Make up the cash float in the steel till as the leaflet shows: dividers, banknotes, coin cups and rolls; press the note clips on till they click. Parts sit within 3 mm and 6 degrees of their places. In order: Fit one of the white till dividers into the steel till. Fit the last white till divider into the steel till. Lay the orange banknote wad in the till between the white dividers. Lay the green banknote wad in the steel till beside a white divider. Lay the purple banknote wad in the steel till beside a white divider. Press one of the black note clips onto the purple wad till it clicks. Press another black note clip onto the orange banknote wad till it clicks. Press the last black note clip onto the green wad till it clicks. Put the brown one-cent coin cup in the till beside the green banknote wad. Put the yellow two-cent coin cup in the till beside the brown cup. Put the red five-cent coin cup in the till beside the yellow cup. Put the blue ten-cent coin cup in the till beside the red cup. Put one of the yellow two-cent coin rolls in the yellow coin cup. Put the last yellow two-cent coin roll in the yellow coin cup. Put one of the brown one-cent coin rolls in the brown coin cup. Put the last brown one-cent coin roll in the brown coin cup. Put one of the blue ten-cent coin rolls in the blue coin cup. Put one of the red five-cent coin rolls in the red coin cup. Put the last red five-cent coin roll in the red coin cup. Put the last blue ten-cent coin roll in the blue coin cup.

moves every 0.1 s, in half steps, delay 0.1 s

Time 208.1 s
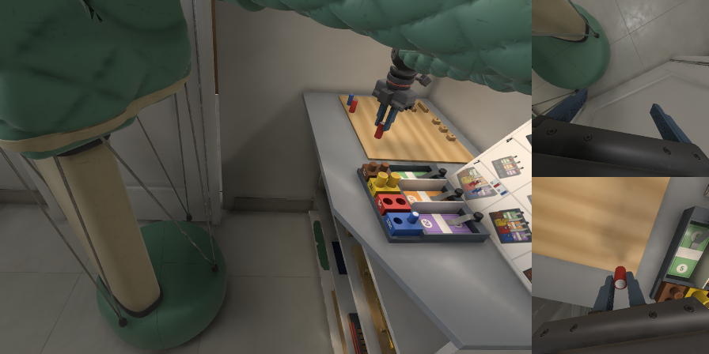C540 R594607436500600501547501412021e577508317 L342665478500600500422500563110e317565364

R492474401498508500500
R492476403500508500500e442430433
R493476399500508500500
R492476403500506500500
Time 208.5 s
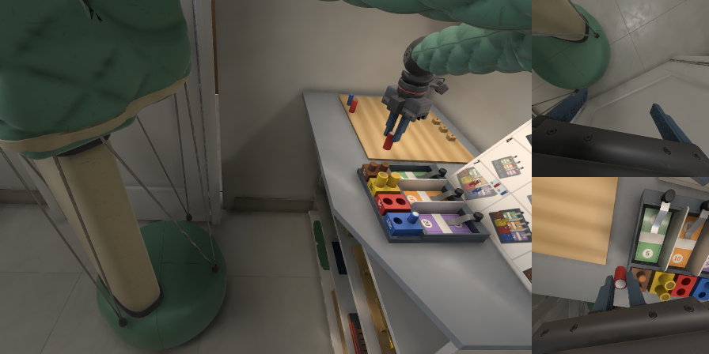C540 R592602415500600501542500409021e565492303 L342665478500600500422500563110e317565364

R491480399500508500500
R492484403500508500500
R494490403498508500500
R494498411498508500500e443452466
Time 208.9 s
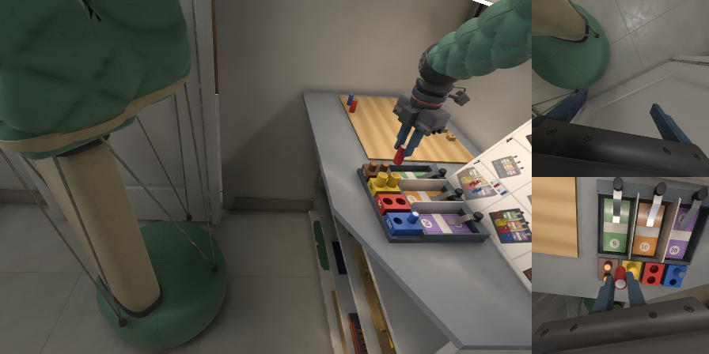C540 R591599396501600501537501407021e554480294 L342665478500600500422500563110e317565364

R496506427498506500500
R497510443500504500500
R497512462500504500500
R497508478
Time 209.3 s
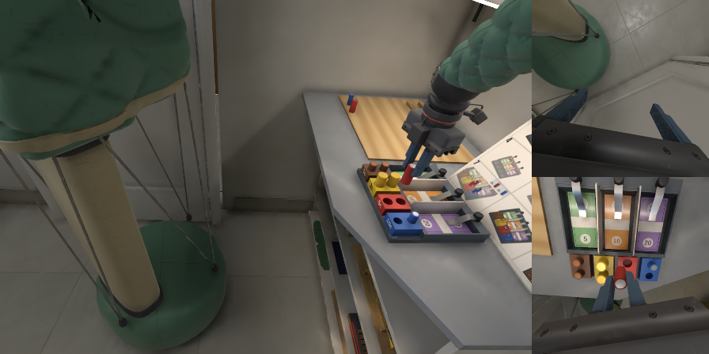C540 R590601378500600501533500405021e543471289 L342664478500600500422500563110e317565364

R498502490
hold
hold
hold
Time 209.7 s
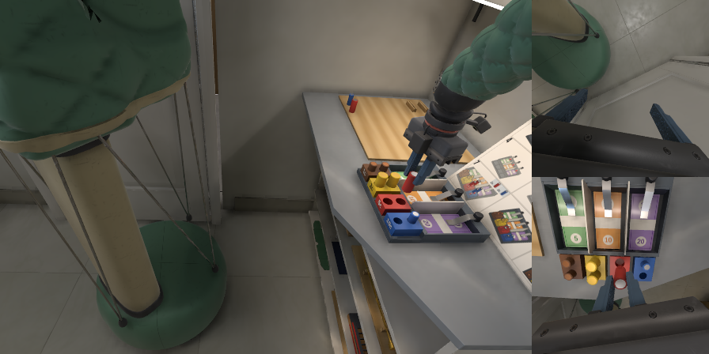C540 R590602375500600500532500405021e542470288 L342665478500600500422500563110e317565364

hold
R501498504
R503498505
R504498507
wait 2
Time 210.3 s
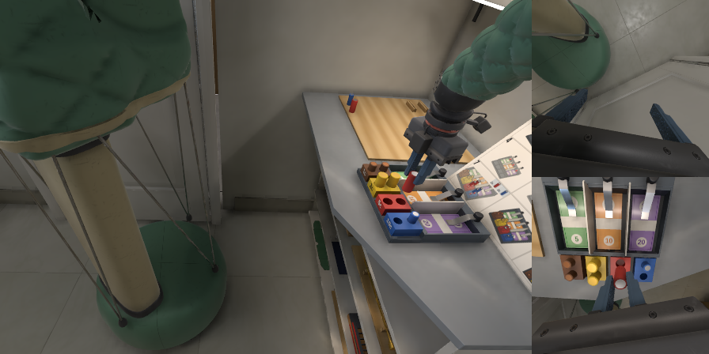C540 R590602376500600500532500405021e543471289 L342665478500600500422500563110e317565364

R498502502
R498524500
R500544500
R502542500
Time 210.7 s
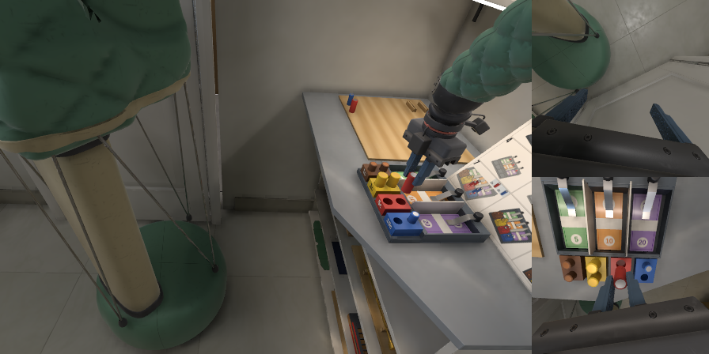C540 R590606376500600500532500405021e546473290 L342665478500600500422500563110e317565364

R500528502
R498518502
R498516502
R498520502
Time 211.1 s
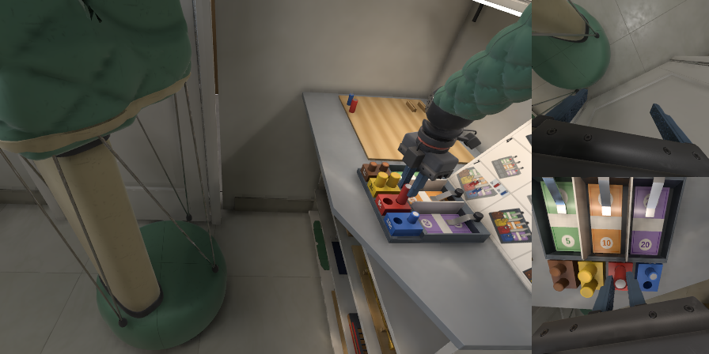C540 R590613375500600500532500405021e549475291 L342665478500600500422500563110e317565364

R498522502e512522506
R500518502
R500510502
hold
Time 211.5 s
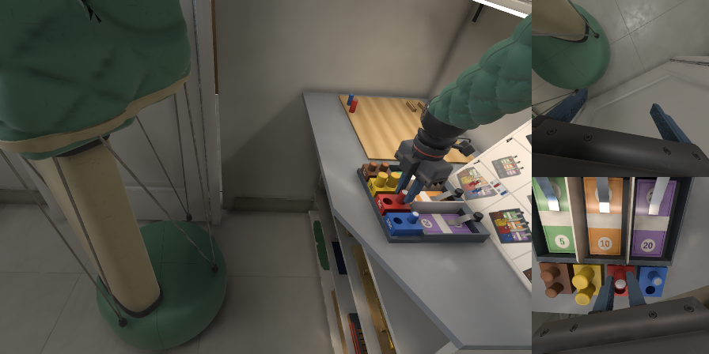C540 R590618375500600500532500405021e550478292 L342665478500600500422500563110e317565364

hold
R499500504500500500510
R501500504500500500506
hold
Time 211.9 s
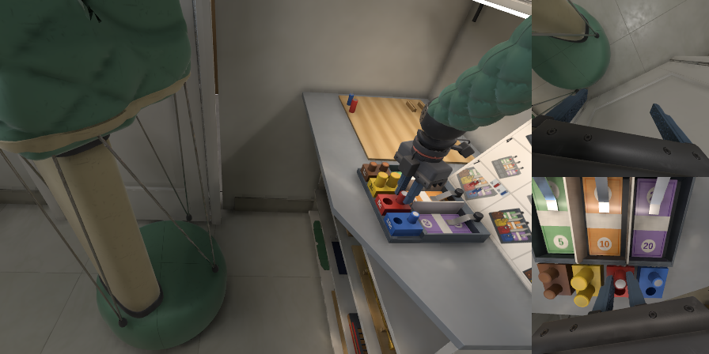C540 R590618376500600500532500405021e550478292 L342665478500600500422500563110e317565364

hold
R499482504
R497452507
R497442523
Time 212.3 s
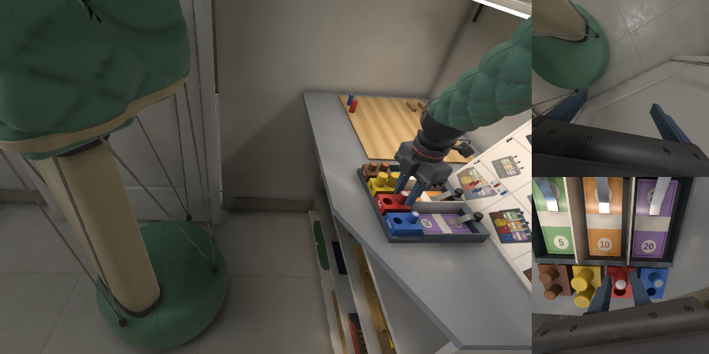C540 R590615376500600500532500405031e549476291 L342664478500600500422500563110e317565364

R499456551
R500476582500500500511
R501492602
R501498615
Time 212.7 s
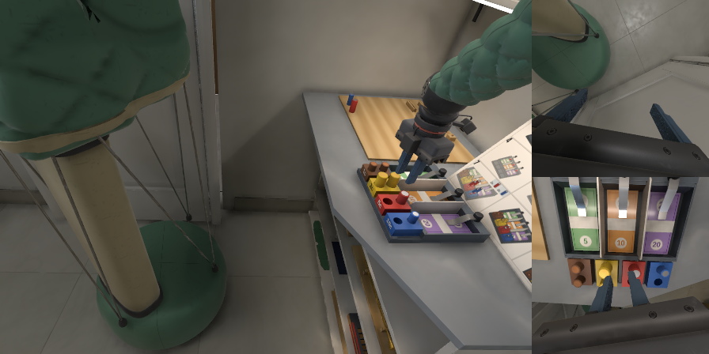C540 R590607388501600501532500405033e554481295 L342665478500600500422500563110e317565364

R500500617
R499500615
R498500615
R498502615
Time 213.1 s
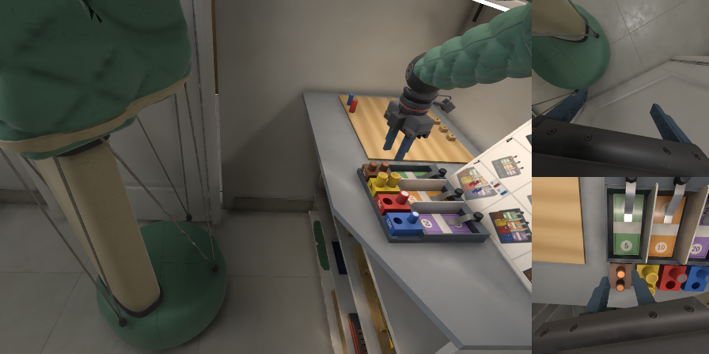C540 R590608413500600500532500405038e568497306 L342665478500600500422500563110e317565364

R499502613
R499502615500500500500
R499502611
R499502611e548562583
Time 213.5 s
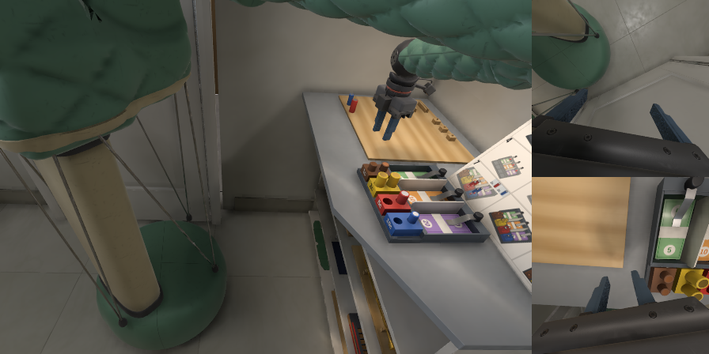C540 R591609437500600500532500405038e580514322 L342665478500600500422500563110e317565364

R499502613e546558592
R498498615e540560594
R496502610
R499502611
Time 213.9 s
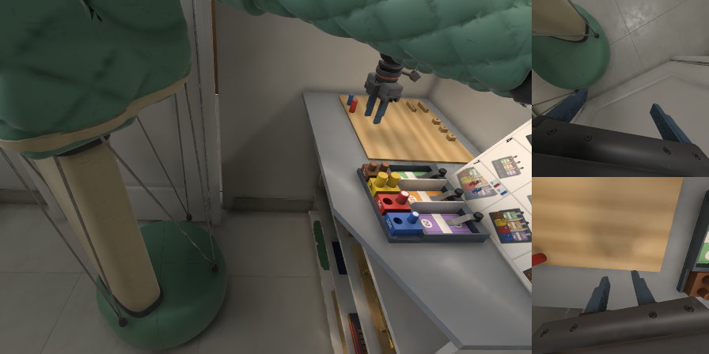C540 R591610462500600500532500405038e589527343 L342664478500600500422500563110e317565364

R497500613
R497498612
R497500605
R497500597e515528593
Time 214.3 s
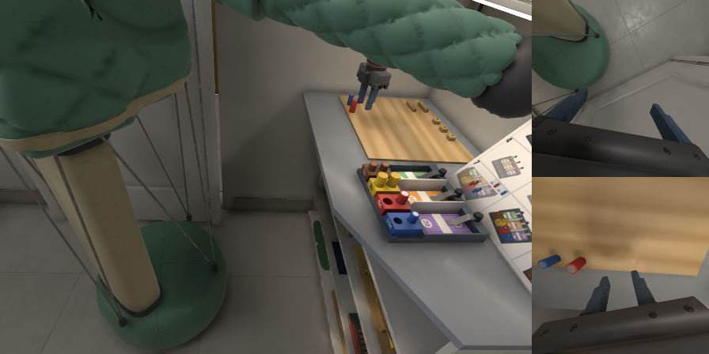C540 R591611486500600500532500405038e594538365 L342665478500600500422500563110e317565364

R498500582
R497498560
R497498540
R497496523
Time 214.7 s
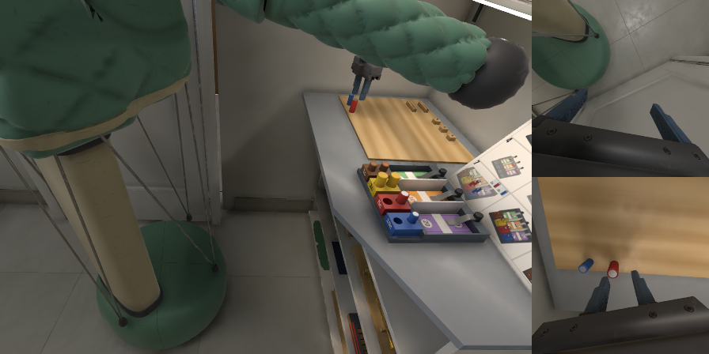C540 R591611502500600500532500405038e596541378 L342665478500600500422500563110e317565364

hold
hold
hold
hold
